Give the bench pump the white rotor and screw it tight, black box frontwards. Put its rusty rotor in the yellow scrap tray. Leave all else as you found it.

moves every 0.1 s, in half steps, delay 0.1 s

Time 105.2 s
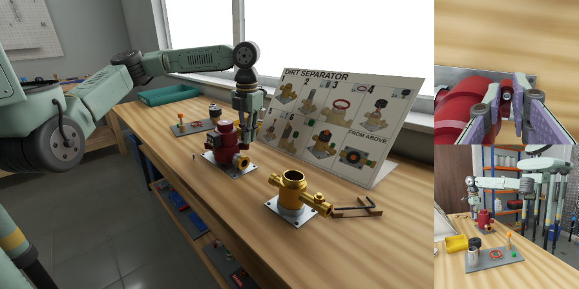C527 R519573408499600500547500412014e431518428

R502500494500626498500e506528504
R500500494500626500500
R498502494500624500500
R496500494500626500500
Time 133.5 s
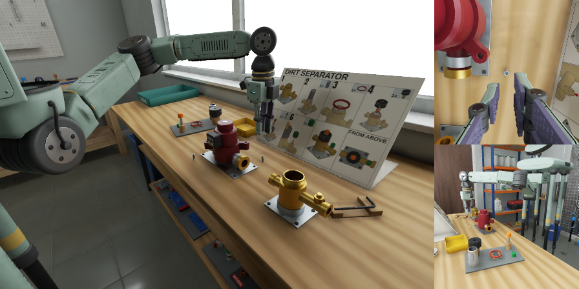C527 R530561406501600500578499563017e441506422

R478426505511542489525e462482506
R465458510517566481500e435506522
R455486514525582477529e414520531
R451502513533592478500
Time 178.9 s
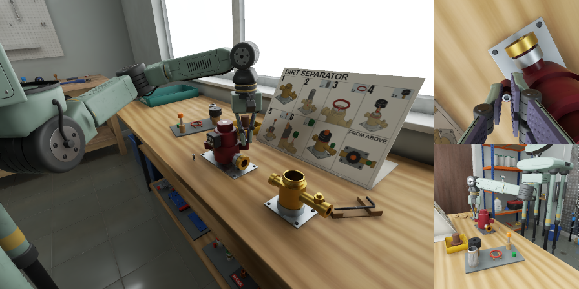C527 R517573406500600500401500515009e431526430

R498498500500532500505
hold
hold
R500500500
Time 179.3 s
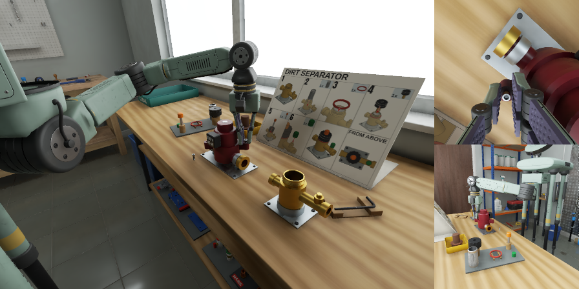C527 R517573406500600500404500528014e431526430

hold
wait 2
R504500500500450500500
R506500500500402500500
R506500500500376500500
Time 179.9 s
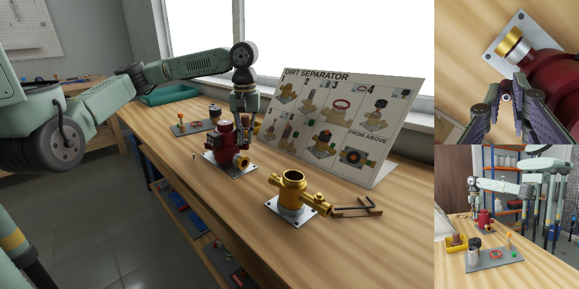C527 R517573406500600500400500507014e431524430

R506500500500374500500
R506500502500374500500
R506500504500372500500
R504500506500374500500
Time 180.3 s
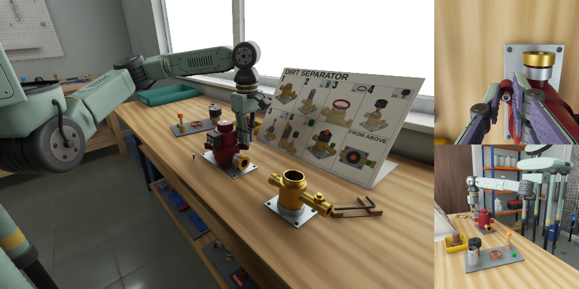C527 R519573406500600500432500427014e431519428

R502500508500374500500
R502500508500372498500
R500500508500376498500
R498498506500374500500
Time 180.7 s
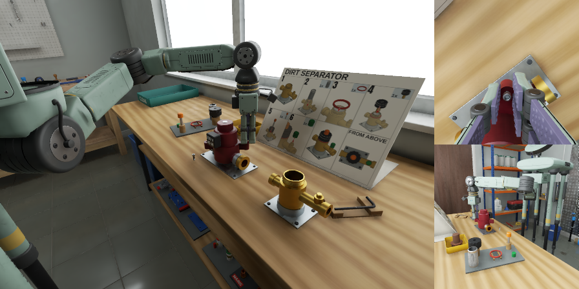C527 R519573408500600500514500401014e430514427

R496500506500372500500
R496500504500376500500e492476494
R494500504500372500500e494502502
R494498502500372500500
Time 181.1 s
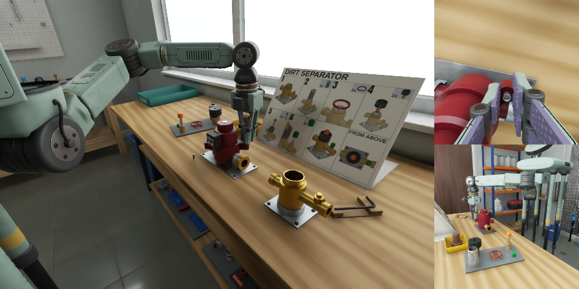C527 R518573409500600500586500449014e429510426

R494500502500374500500e494504504
R494500500500372500500e494504504
R492502498500374500500
R494500498500376500500
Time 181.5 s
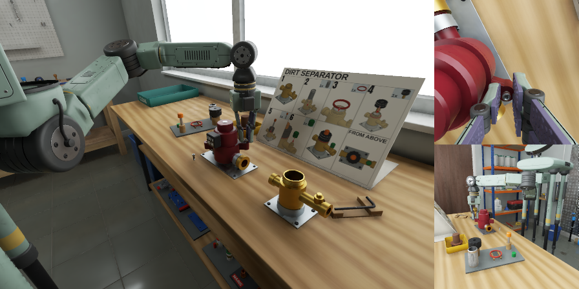C527 R517573409500600500593500536014e428509426

R496498496500382500493
R498500496500424500500
R498500498500470500500
R500500500
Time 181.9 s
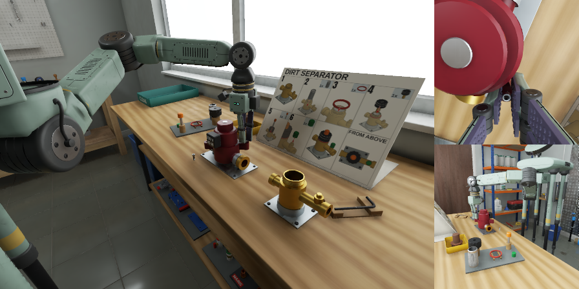C527 R516573408500600500551500586010e427504424

hold
hold
R500500500500508500500
R502500502500550500500
